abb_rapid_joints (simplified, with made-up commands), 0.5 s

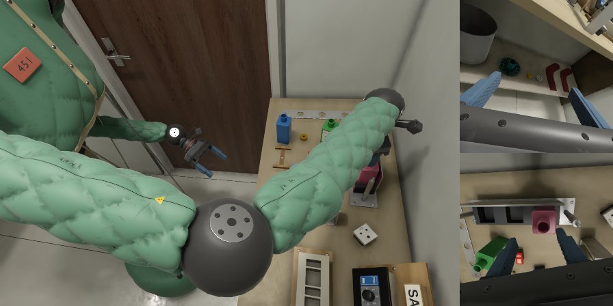R joints 77 17 -101 71 82 -64 51, 902 26 974, 8 11 -99, 10 -99 -10, 62. L joints -39 -4 1 112 64 -30 123, 397 130 756, 79 -43 -44, -31 -89 33, 110. Torso joints 920. Base. Camera 666 -476 1693, -19 57 -80, 98 9 -17
T_ROB_R: MoveAbsJ [77.2,17.2,-101.4,70.9,82.2,-63.7,50.8], v10, fine, tool0;
T_ROB_R: g_MoveTo 62.3;
T_ROB_L: MoveAbsJ [-38.9,-4.0,0.5,112.5,63.6,-30.2,123.2], v10, fine, tool0;
T_ROB_L: g_MoveTo 110.0;
Set_torso [920.1];
Set_base [0.0,0.0,0.0];

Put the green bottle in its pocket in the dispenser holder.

T_ROB_R: MoveAbsJ [75.6,21.6,-101.6,84.8,70.8,-48.8,40.6], v200, fine, tool0;
T_ROB_L: MoveAbsJ [-38.8,-4.1,0.6,112.6,63.3,-30.4,123.4], v10, fine, tool0;
Set_torso [919.3];
